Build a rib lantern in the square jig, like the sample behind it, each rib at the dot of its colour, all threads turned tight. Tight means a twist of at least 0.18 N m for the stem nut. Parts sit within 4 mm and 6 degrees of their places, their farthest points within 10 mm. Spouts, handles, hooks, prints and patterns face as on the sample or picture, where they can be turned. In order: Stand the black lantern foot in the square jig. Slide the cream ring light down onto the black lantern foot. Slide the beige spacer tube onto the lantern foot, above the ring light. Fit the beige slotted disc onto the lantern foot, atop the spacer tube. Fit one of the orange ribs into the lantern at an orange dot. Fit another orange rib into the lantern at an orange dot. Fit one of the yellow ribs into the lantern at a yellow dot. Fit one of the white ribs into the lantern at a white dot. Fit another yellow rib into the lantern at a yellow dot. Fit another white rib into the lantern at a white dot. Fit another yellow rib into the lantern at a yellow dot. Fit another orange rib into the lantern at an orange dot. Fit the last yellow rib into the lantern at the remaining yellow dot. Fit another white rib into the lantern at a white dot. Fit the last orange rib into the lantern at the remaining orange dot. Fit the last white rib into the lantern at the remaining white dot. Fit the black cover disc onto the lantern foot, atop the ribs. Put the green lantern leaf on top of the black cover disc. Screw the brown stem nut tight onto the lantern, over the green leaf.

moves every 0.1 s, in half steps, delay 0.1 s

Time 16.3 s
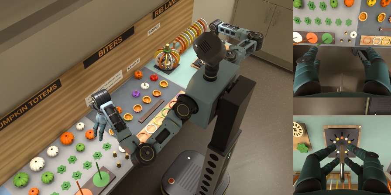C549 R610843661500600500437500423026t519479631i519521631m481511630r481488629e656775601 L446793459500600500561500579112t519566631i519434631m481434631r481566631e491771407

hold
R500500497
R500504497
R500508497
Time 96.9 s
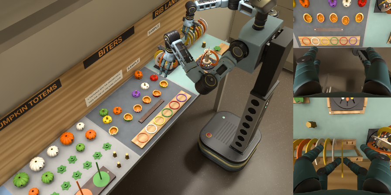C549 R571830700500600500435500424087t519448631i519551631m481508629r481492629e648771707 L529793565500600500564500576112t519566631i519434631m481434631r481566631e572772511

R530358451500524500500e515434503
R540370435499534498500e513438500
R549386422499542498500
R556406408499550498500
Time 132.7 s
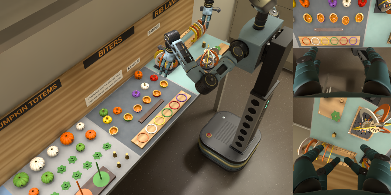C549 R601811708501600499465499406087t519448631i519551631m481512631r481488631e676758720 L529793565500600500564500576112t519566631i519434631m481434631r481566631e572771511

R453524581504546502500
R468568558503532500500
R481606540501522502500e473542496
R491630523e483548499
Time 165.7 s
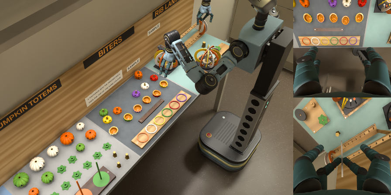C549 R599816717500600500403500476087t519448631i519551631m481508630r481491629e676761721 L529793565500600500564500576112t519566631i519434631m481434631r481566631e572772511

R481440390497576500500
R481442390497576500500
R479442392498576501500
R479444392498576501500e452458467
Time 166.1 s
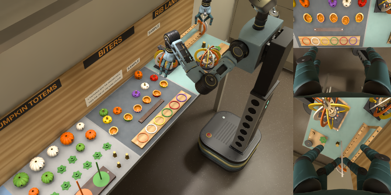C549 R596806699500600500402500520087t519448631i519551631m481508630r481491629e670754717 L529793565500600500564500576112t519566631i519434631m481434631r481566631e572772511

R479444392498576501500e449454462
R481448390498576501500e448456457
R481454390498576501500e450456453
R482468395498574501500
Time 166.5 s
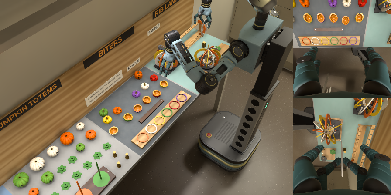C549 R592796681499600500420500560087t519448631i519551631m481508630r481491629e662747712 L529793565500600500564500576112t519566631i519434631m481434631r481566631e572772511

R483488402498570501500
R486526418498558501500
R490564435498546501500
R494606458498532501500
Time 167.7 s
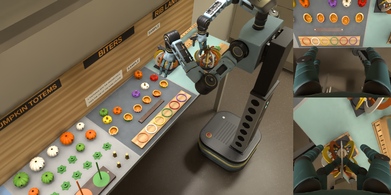C549 R587834657499600500465500594087t519448631i519551631m481508630r481491629e645757703 L529793565500600500564500576112t519566631i519434631m481434631r481566631e572772511

R503514500
hold
hold
hold
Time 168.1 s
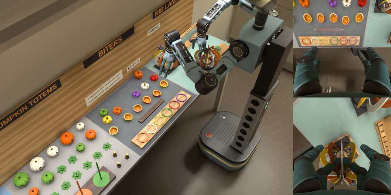C549 R587838657499600500465500594087t519448631i519551631m481508630r481491629e645758703 L529793565500600500564500576112t519566631i519434631m481434631r481566631e572772511

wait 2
R504500499501500502500
R504500499504500502500
R504502499
R503504500504500502500
R503508500
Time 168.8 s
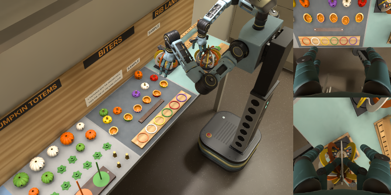C549 R587839657498600501465498593087t519448631i519551631m481508630r481491629e644758702 L529793565500600500564500576112t519566631i519434631m481434631r481566631e572772511

R503510500
R503512500
R503512500
R503512500
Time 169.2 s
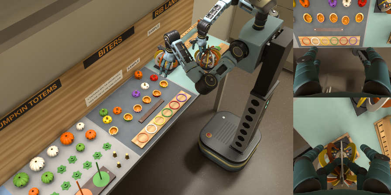C549 R587840657498600502465497593087t519448631i519551631m481508630r481491629e644759702 L529793565500600500564500576112t519566631i519434631m481434631r481566631e572772511

R503512500
R503510500
hold
hold
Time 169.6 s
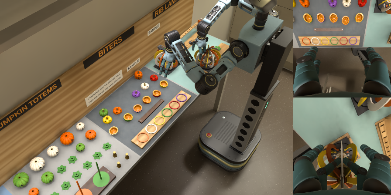C549 R587842657498600502465497593087t519448631i519551631m481508630r481492629e643760702 L529793565500600500564500576112t519566631i519434631m481434631r481566631e572772511

hold
Rm500503500r500497500
hold
hold
Rm500503500r500497500
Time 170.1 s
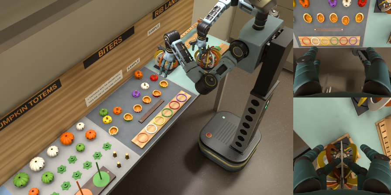C549 R587843657498600502465497593087t519448631i519551631m481510630r481489629e643760702 L529793565500600500564500576112t519566631i519434631m481434631r481566631e572772511

Rr500498501
Rm500502501r500499501
Rr500501501
Rm500500501r500501501
Rr500500501
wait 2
R504476502
R504450502
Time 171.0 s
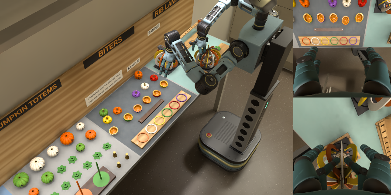C549 R587843657498600502465497593087t519448631i519551631m481512631r481488631e643760702 L529793565500600500564500576112t519566631i519434631m481434631r481566631e572772511

R506416513500494500500
R509396526500484500500e531456515
R517396554500464500500e550456528
R523408580499448498500
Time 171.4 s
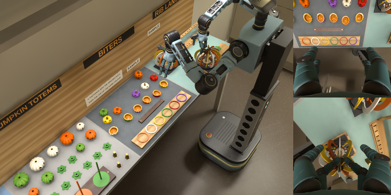C549 R588829660497600502460497592087t519448631i519551631m481512631r481488631e647755704 L529793565500600500564500576112t519566631i519434631m481434631r481566631e572772511

R528430602500434497500
R533446614500426497500
R534458618500422497500
R534464621500422497500
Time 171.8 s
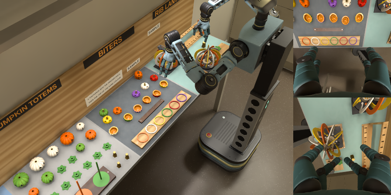C549 R592817676497600501429498571087t519448631i519551631m481512631r481488631e658751711 L529793565500600500564500576112t519566631i519434631m481434631r481566631e572772511

R534470621500422497500e565508531
R534472621502420499500e563506525
R534474621502420499500e556506520
R535474622502420499500e551510517
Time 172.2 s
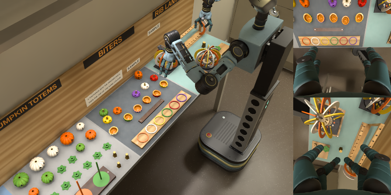C549 R597812696498600499405498532087t519448631i519551631m481512631r481488631e670753717 L529793565500600500564500576112t519566631i519434631m481434631r481566631e572771511

R533474624502422499500e540512513
R533476624502420499500e535510510
R533478624503420497500
R534480621503420497500
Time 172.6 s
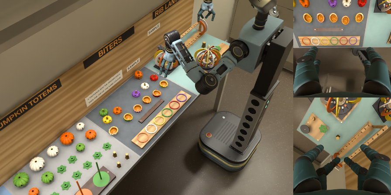C549 R602808717498600499401498487087t519448631i519551631m481512631r481488631e679755720 L529793565500600500564500576112t519566631i519434631m481434631r481566631e572772511

R534484621503420497500
R534494621502422499500
R530516610503428500500
R529542596503438500500
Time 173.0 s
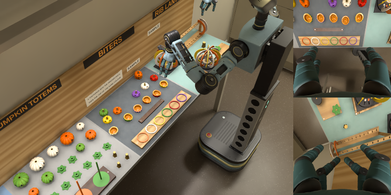C549 R607805737500600499417499444087t519448631i519551631m481512631r481488631e682757721 L529793565500600500564500576112t519566631i519434631m481434631r481566631e572772511

R521584571503454500500e497530505
R514620548503470500500e497538505
R509642526503482500500
R506640513
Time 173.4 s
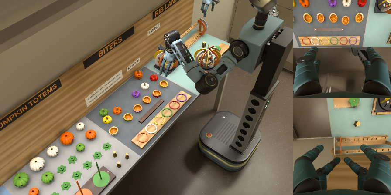C549 R610819748500600499434499425087t519448631i519551631m481512631r481488631e682761722 L529793565500600500564500576112t519566631i519434631m481434631r481566631e572772511

R504620505
R503594500
R502570499
R502552499
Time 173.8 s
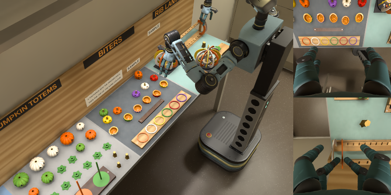C549 R610839749500600500436500423087t519448631i519551631m481512631r481488631e681769722 L529793565500600500564500576112t519566631i519434631m481434631r481566631e572772511

R503532500
R504516499
hold
hold
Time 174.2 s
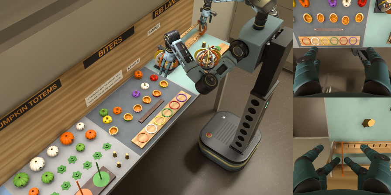C549 R610844749500600500436500423087t519448631i519551631m481512631r481488631e680772722 L529793565500600500564500576112t519566631i519434631m481434631r481566631e572772511

hold
hold
Rm500493498r500506498
hold
Rm500494498r500506498
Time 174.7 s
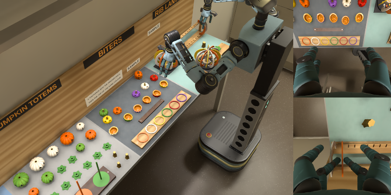C549 R610844749500600500436500423087t519448631i519551631m481510630r481490630e680772722 L529793565500600500564500576112t519566631i519434631m481434631r481566631e572772511

Rm500494497r500506497
Rm500494497
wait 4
R502484499
R502468499
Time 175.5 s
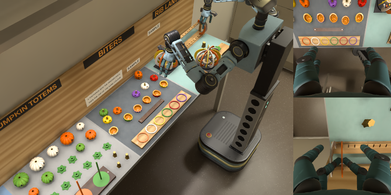C549 R610844749500600500436500423087t519448631i519551631m481508630r481491629e680772722 L529793565500600500564500576112t519566631i519434631m481434631r481566631e572772511

R500442494500508500500
R498424486500518500500e503468500
R493412467500540500500e504460499
R487412448500562500500e499460498
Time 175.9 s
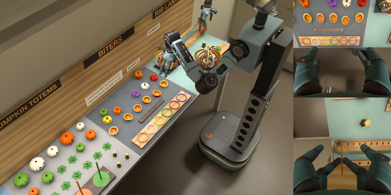C549 R610837749500600500433500425087t519448631i519551631m481508630r481491629e682769722 L529793565500600500564500576112t519566631i519434631m481434631r481566631e572772511

R485422432499582498500e497466497
R482436423499594498500e493468495
R480450420497598500500e491472495
R480460417498602501500
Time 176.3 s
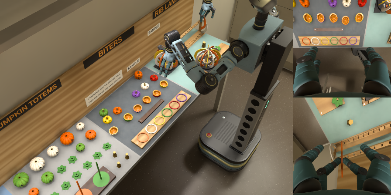C549 R607823739500600500409500458087t519448631i519551631m481508630r481491629e682763722 L529793565500600500564500576112t519566631i519434631m481434631r481566631e572772511

R480466417498602501500
R480472417498604501500
R480476417498604501500e475480492
R479480416497604500500e474480491
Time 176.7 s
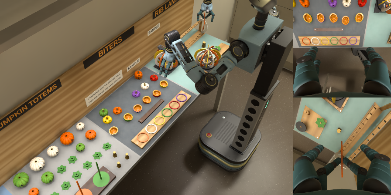C549 R604817725500600500401500516087t519448631i519551631m481508630r481491629e680759721 L529793565500600500564500576112t519566631i519434631m481434631r481566631e572771511

R479482416498604501500e470478489
R479484416498604501500e468478487
R482486416498606501500e470476486
R482488416498606501500
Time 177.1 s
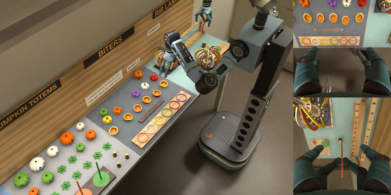C549 R599814711499600500428499569087t519448631i519551631m481508630r481491629e676755719 L529793565500600500564500576112t519566631i519434631m481434631r481566631e572772511

R482490416498606501500
R480490417498604501500
R480496417498604501500
R480502417498604501500e455478475
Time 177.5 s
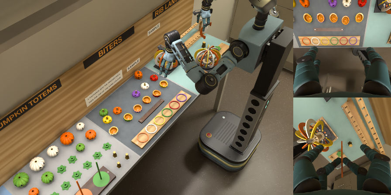C549 R596812697499600500480499598087t519448631i519551631m481508630r481491629e670752717 L529793565500600500564500576112t519566631i519434631m481434631r481566631e572772511

R481516419500600500500
R482532426501594502500
R487564438501580502500
R490594451500564503500
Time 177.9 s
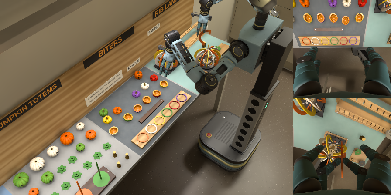C549 R592814683500600501537499593087t519448631i519551631m481508630r481491629e662749712 L529793565500600500564500576112t519566631i519434631m481434631r481566631e572771511

R495610470498540501500e464538491
R500606484498522501500e472538495
R503584495
R504558499
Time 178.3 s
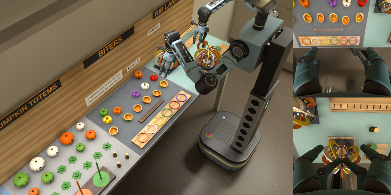C549 R590831677500600501563499578087t519448631i519551631m481508630r481491629e656754710 L529793565500600500564500576112t519566631i519434631m481434631r481566631e572772511

R503532500
hold
hold
hold
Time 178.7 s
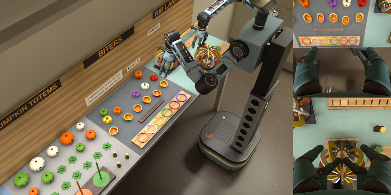C549 R590839677500600501564499577087t519448631i519551631m481508630r481491629e654757710 L529793565500600500564500576112t519566631i519434631m481434631r481566631e572772511

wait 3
R503502500
R504506502
R504510502
R504510502
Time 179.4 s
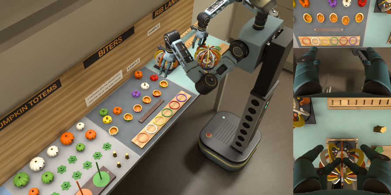C549 R590839677499600501564500577087t519448631i519551631m481508630r481491629e654757710 L529793565500600500564500576112t519566631i519434631m481434631r481566631e572772511

R503510500
R503510500
R503512500
R503512500
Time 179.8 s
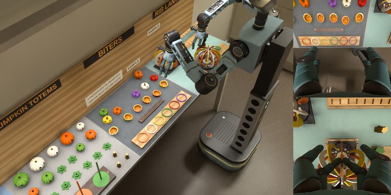C549 R590841677499600501564500577087t519448631i519551631m481508630r481491629e654758710 L529793565500600500564500576112t519566631i519434631m481434631r481566631e572772511

R503510500
hold
hold
hold
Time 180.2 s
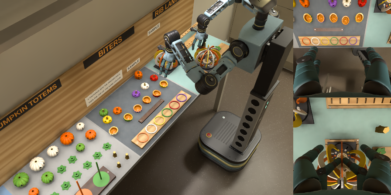C549 R590843677499600501564500577087t519448631i519551631m481508629r481491629e653759710 L529793565500600500564500576112t519566631i519434631m481434631r481566631e572772511

Rm500503500r500497500
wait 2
Rm500503500r500497500
Rm500503501r500498501
Rm500502501r500499501
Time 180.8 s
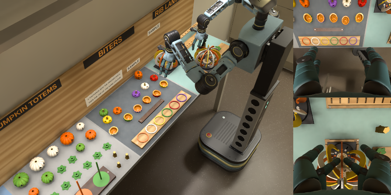C549 R590843677499600501564500577087t519448631i519551631m481512630r481488629e653759710 L529793565500600500564500576112t519566631i519434631m481434631r481566631e572772511

Rr500501501
Rm500500501r500501501
Rr500500501
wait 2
R504476499
R504452502500498500500
R507418512500488500500
